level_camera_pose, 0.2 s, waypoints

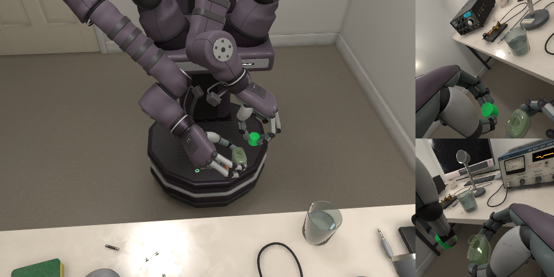R 78 665 542, 80 60 11, 15 -2 -99, 47, tips 15 9 140, 23 71 141, 6 71 140, -10 37 57, -23 36 52. L 116 608 565, 0 100 -1, -97 0 24, 18, tips 15 -26 139, 24 -58 140, 6 -59 141, -9 -37 57, -23 -35 52. Camera 716, 0 74 68, 100 0 0
R519666386580560511515498401047t500500500i500500500m500500500r500500500l500500500 L529652391500600499403500524018t500500500i500500500m500500500r500500500l500500500

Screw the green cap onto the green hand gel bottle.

R524667389579560511516498401032t502531494i498484496m500484495r500499500 L529652391500600500402500480003t502473491i498512495m500516492r500501500
